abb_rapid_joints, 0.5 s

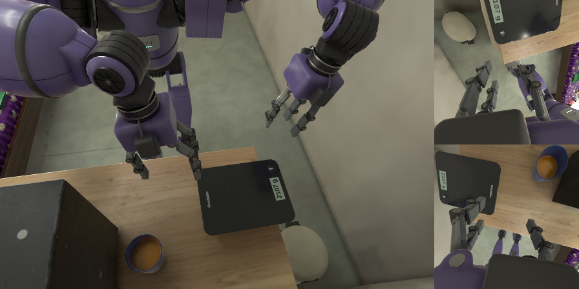R joints 136 54 -86 99 -73 77 -105, 576 43 187, 16 16 -97, -1 -99 -16, 98. L joints 21 122 10 106 132 -77 23, 482 324 180, 3 -24 -97, 0 -97 24, 58. Torso joints 430. Camera 831 75 664, -52 14 -84, 18 98 5
T_ROB_R: MoveAbsJ [135.6,54.3,-86.2,99.4,-73.1,76.5,-104.8], vmax, fine, tool0;
T_ROB_R: g_MoveTo 98.0;
T_ROB_L: MoveAbsJ [21.1,122.4,9.6,106.2,132.1,-76.5,23.3], vmax, fine, tool0;
T_ROB_L: g_MoveTo 57.9;
Set_torso [430.1];

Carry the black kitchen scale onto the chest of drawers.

T_ROB_R: MoveAbsJ [132.8,46.4,-88.9,97.8,-83.6,64.8,-96.8], vmax, fine, tool0;
T_ROB_R: g_MoveTo 95.0;
T_ROB_L: MoveAbsJ [-10.5,131.9,26.8,92.1,144.0,-65.4,10.4], vmax, fine, tool0;
T_ROB_L: g_MoveTo 54.9;
